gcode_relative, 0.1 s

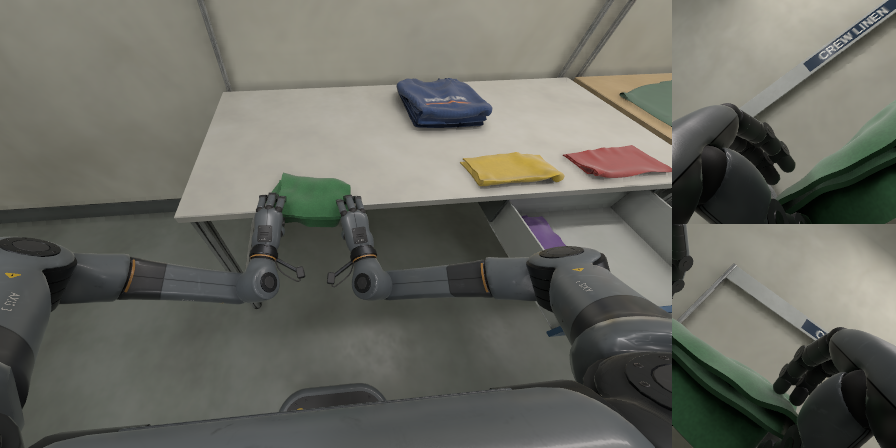R 583 -66 825, 88 11 -46, 46 4 89, 43, tips 17 17 124, 26 76 125, 6 77 124, -15 77 121. L 596 106 840, 88 -8 -47, -47 5 -88, 38, tips 17 -20 124, 26 -74 124, 6 -73 125, -15 -74 121. Base. Head -5 52. Camera 125 -6 1365, 61 -5 -79, -9 -100 0

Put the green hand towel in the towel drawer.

T1 G91 G1 X0.0 Y0.0 Z0.0 A0.0 B0.0 C0.0 S36.3
T1 M100 (thumb) -0.1 6.3 0.0
T1 M100 (index) 0.3 -5.1 0.0
T1 M100 (middle) 0.0 -5.1 0.0
T1 M100 (ring) -0.2 -5.2 0.0
T2 G91 G1 X0.0 Y0.0 Z0.8 A0.0 B0.0 C0.0 S31.4
T2 M100 (thumb) 0.1 -5.7 0.3
T2 M100 (index) 0.1 4.1 0.0
T2 M100 (middle) 0.0 6.1 0.4
T2 M100 (ring) 0.0 5.0 0.0
